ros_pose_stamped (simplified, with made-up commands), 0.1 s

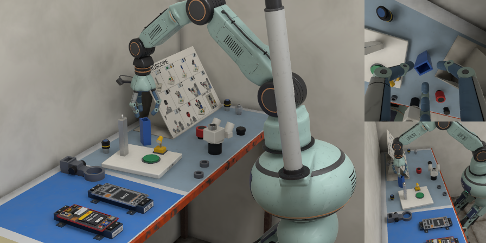R 519 -198 892, 1 0 -100, -34 -94 0, 55, tips 0 -35 147, 31 18 147, -31 18 147. Base. Camera -305 1759 1683, 30 -88 -37, -95 -32 -1
pose: {position: {x: 0.5188, y: -0.1984, z: 0.8916}, orientation: {x: -0.985, y: 0.173, z: -0.005, w: 0.002}}
gripper: {position: 0.0555}
thumb: {thumb_x: 0.0000, thumb_y: -0.0355, thumb_z: 0.1470}
index: {index_x: 0.0312, index_y: 0.0179, index_z: 0.1469}
middle: {middle_x: -0.0308, middle_y: 0.0180, middle_z: 0.1466}
base: {forward: 0.0000, left: 0.0000, turn_left: 0.000}

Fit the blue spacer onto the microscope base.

pose: {position: {x: 0.5177, y: -0.1986, z: 0.8719}, orientation: {x: -0.986, y: 0.168, z: -0.003, w: 0.000}}
gripper: {position: 0.0557}
thumb: {thumb_x: 0.0000, thumb_y: -0.0357, thumb_z: 0.1471}
index: {index_x: 0.0313, index_y: 0.0175, index_z: 0.1470}
middle: {middle_x: -0.0316, middle_y: 0.0176, middle_z: 0.1470}
base: {forward: -0.0001, left: 0.0000, turn_left: 0.000}
